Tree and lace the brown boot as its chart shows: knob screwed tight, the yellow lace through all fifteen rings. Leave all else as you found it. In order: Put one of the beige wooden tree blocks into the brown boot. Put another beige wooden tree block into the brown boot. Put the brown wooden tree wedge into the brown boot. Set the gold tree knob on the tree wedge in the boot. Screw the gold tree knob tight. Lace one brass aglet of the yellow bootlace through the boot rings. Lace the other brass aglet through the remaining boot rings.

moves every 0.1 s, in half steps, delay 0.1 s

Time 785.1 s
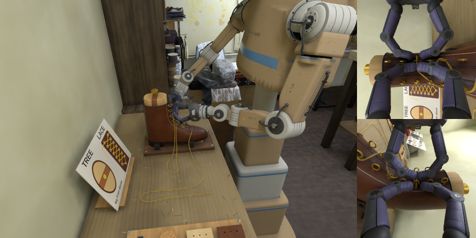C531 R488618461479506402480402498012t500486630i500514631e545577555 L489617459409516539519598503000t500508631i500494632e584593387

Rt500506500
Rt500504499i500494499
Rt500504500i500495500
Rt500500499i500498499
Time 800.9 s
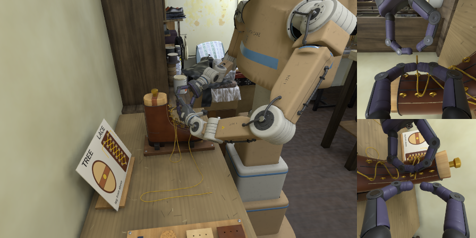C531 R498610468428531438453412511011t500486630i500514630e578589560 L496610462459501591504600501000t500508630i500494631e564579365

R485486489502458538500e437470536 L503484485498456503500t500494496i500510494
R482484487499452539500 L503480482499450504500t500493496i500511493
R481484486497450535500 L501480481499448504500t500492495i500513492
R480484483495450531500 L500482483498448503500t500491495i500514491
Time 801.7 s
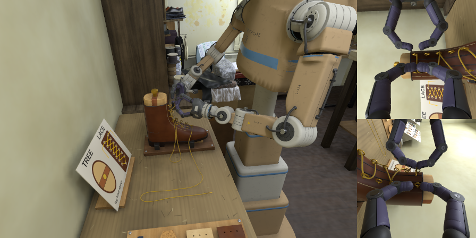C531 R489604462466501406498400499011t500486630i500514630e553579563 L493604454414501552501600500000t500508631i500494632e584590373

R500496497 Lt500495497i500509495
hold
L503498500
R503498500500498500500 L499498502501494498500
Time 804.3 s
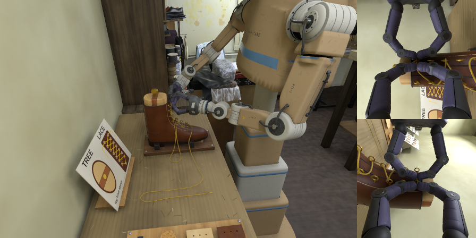C531 R488604461475500403499400500000t500493630i500507631e548577561 L488604459409500543500600502000t500508631i500494632e583593385

R501496498t500502497i500495496
Rt500504496i500492494
hold
Ri500494496
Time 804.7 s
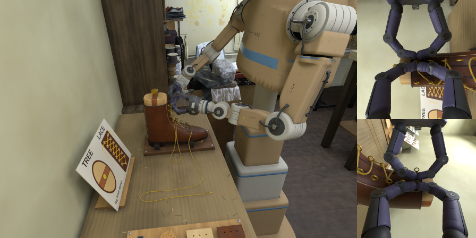C531 R488604461475500403499400500000t500492630i500506630e547577561 L488604459410500543500600502000t500508631i500494632e583593385

Rt500505497i500493495 Lt500496497i500507495
Rt500506497i500492495 Lt500500498i500501497
Lt500505499i500494498
Lt500506500i500492499
Lt500506500i500492500
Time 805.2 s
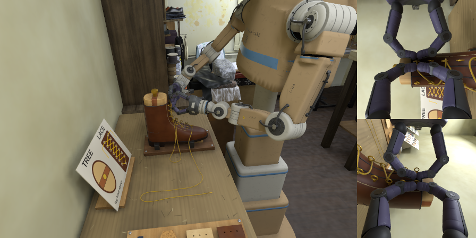C531 R488604461475500403499400500000t500492630i500507631e547577561 L488604459409499543500600502000t500509630i500494630e583593385

Lt500503500
Lt500501500
hold
R500498507 L513498499
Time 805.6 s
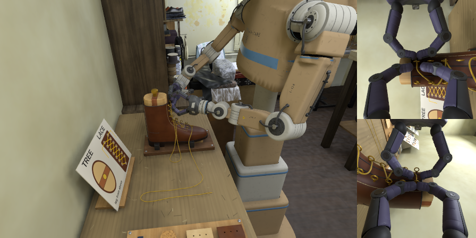C531 R488604461475500403499400500000t500492630i500507631e547577561 L488604459409500543500600502012t500515630i500486630e583593385

R495498521 L529498504e509502494
R489492536505500511500 L542504503497504493500e514500483
R483484552513498529500 L545516495494510481500e514496463
R480476559521498542500 L538528485490514466500e502488442
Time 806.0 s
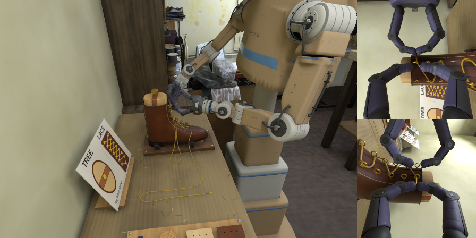C531 R486604466475501403502400498000t500492630i500507631e547575564 L493604460410502544503600501012t500515630i500486630e586593383

R481466560525498550500 L526540474488520452500
R489454553528496554500 L513544468487524446500
R493446547529496555500 L509544467484524447500
R502438541528496554500 L500542473486518458500
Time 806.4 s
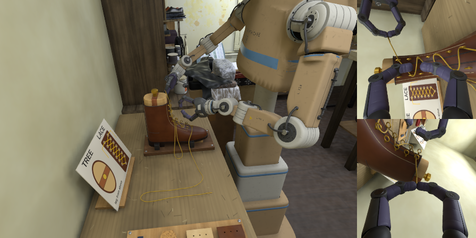C531 R482597479475510404538409481000t500492630i500507631e545565575 L499614456423534554534594490012t500515630i500486630e582588368

R512430541528496557500 L484538484489512470500
R521426540526496553500 L475528497494508484500
R526424536523496546500 L475518504
R524426539517498534500 L483508503500500497500
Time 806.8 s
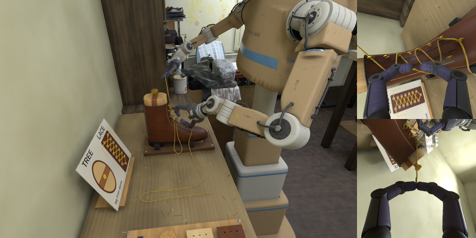C531 R483583488471520406571438465000t500492630i500507631e549553587 L497623452438554557552583479012t500515630i500486630e572583363

R511432550509498519500 L494502501
R502438558t500507496i500489493
R498440560t500506497i500490494
R498440560t500506496
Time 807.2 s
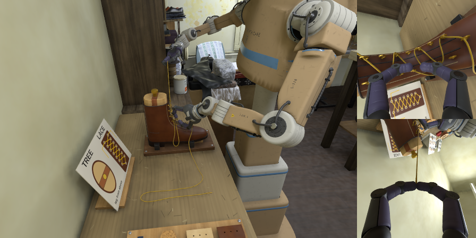C531 R486569499468523408580454461000t500492630i500507631e555542596 L495624453439555557554582479012t500515630i500486630e570583365

R500442562i500490493
R499438563i500491494
R498440560i500490493
R500440559t500505497i500491494
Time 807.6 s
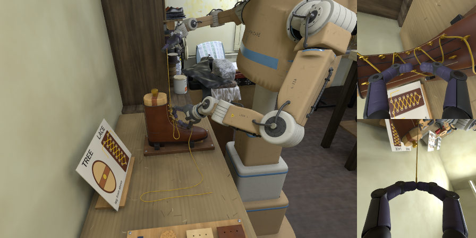C531 R485556514469523408580454461000t500493630i500507631e562533601 L495624453439555557554582479012t500514630i500486630e570583365

R500438562 Lt500500501
R500440562
R498438560
R500440559t500506495i500489492
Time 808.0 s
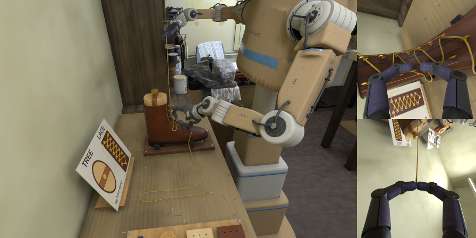C531 R485544528469523408580454462000t500493630i500507631e566527604 L495624453439555557554582479012t500514630i500486630e570583365

R499444556t500505497i500491494
R500456544t500506495i500489492
R499468529t500508495i500487491
R501480513t500507495i500488492
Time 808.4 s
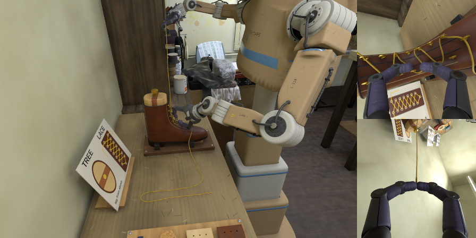C531 R484532540469522408580454462000t500493630i500507631e567524604 L495624453439555557554582479012t500514630i500486630e570583365

R503492502t500505497i500491494
R504496498
Lt500501501
hold
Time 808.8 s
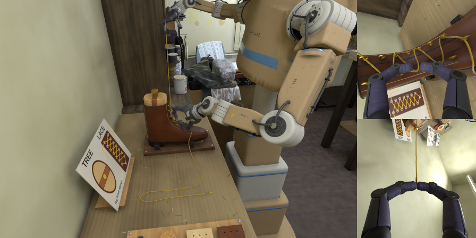C531 R484530542469522408580454462000t500492630i500507631e566523604 L495624453439555557554582479012t500514630i500486630e570583365

hold
hold
R505498494
hold
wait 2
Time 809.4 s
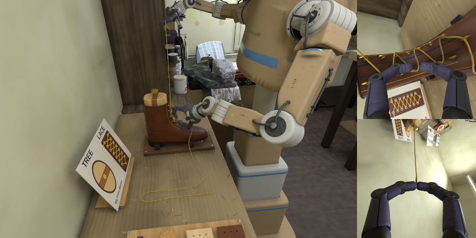C531 R484530542469522408580454462000t500492630i500507631e566523604 L495624453439555557554582479012t500515630i500486630e570583365

hold
hold
R500510493496506492500 L518488498502500501500t500502501i500499500
R498528486491512481500 L537478492504496498500t500503501
R498546482485518469500 L549482469515482493500t500501500
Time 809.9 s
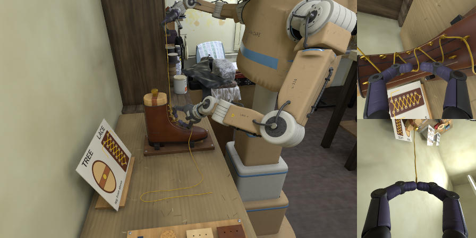C531 R484531542468522408578451461000t500492630i500507631e567524604 L496623453439555557554582479012t500515631i500486630e571583364

R496558478481526462500 L549494442527466487500i500499500
R494570471478530455500 L546502422533456482500e581500462
R491576469476532451500t500506496i500489493 L542508414537452480500e580494464
R488578469476532448500t500508495i500487491 L537510414540448479500e578492470
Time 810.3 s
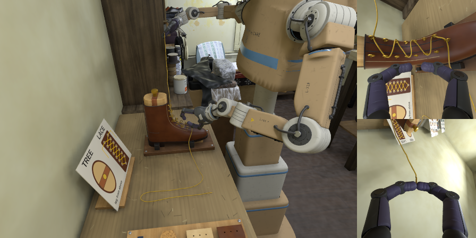C531 R482544537458520411554427458000t500492630i500507631e572524605 L506622442432552552563577505015t500516631i500485630e585583357

R488576472477532449500t500509494i500485490 L536510415537450480500
R489580470476532448500t500508495i500487491 L537510414537448480500
R491578471476532448500t500509494i500485489 L539508415537448480500
R489576470476532448500t500510493i500484488e475528490 L537508414537448480500
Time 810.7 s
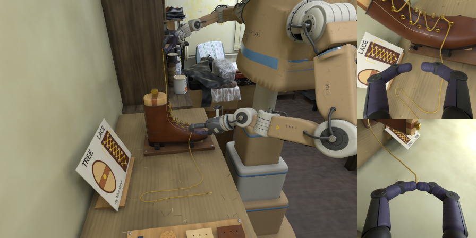C531 R478562531446523419512407466000t500493630i500507631e570529604 L513624423424551539564558549015t500516631i500485630e601580350

R489576470477532449500t500511492i500482486e475534487 L539510412537450480500
R488574469477532449500t500512492i500481486e474540484 L537512414537450480500
R489578470477534449500e472544480 L536514412537450480500
R489576470477532449500e471540479 L532524417534454480500
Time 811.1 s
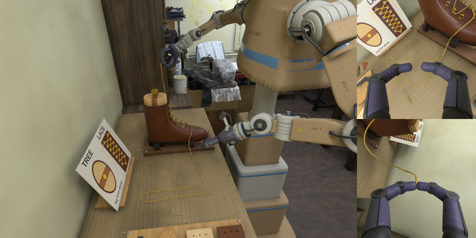C531 R475580525439532428468406486000t500493630i500507631e565537602 L521627404420555524546530584015t500516631i500485630e612574344

R489578470476532448500 L530538421530458482500
R490580473477532449500 L525552431524468488500
R493588473479532448500 L518560444516478492500
R497590473477532449500 L513564458508486496500
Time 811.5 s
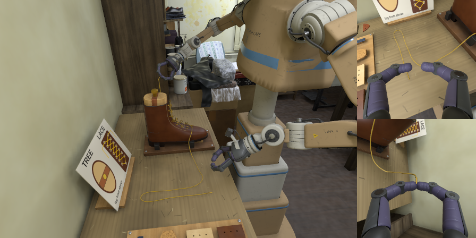C531 R472598519437544436435425513000t500493630i500507631e558547596 L527635387422561514521504598015t500516631i500485630e616567340

R499596474477532449500 L509564467504492498500
R502602477478530452500 L505552479
R505604479480528456500 L502536487
R508604481482526457500 L503518492
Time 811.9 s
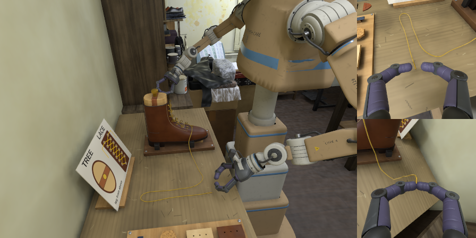C531 R471620514442556441419459541000t500493630i500507631e553558587 L529649379423562511514500599015t500516631i500485630e617570342

R508604481482526457500e479544443
R510600483482524463500e480540442
R508590486487520471500 L502498501
R506572492493512483500
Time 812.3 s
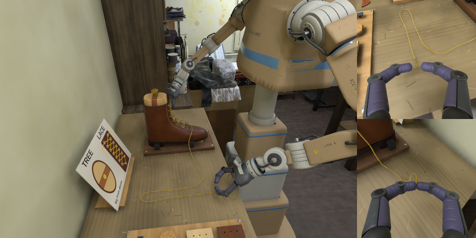C531 R473643510449564443421492560000t500493630i500507631e549568575 L529651378423562511514500599015t500516631i500485630e616571343

R504554498
R502540501501502498500t500511493i500482487
R502530501t500507496i500487492
R502516501t500505496i500490493
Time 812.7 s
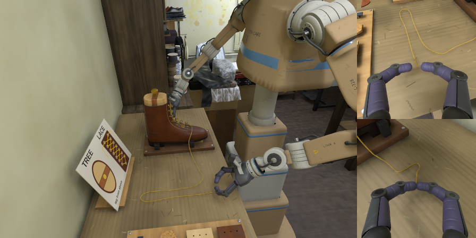C531 R473657508452567443424500565000t500493630i500507631e548574565 L529651378423563511514500599015t500516631i500485630e616571343

hold
hold
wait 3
R500496503
R499496504
